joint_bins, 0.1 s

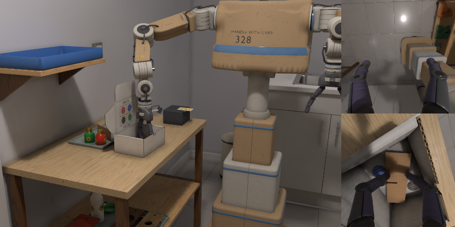R joints 72 50 -114 79 -51 -5 65, 358 -419 34, 0 0 -100, 57 82 0, 36, tips 0 -26 146, 0 26 147. L joints 93 52 -100 133 -83 -4 -99, 279 300 217, 0 0 -100, 0 -100 0, 126, tips 0 75 146, 0 -74 147. Torso joints 649. Base. Camera 1704 236 574, -89 -36 -27, -37 93 0

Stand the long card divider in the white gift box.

128 128 128 129 127 128 128 43 128 128 128 128 128 128 128 128 128 128 128 128 128 255 128 128 128 128 128 128 128 128 128 128
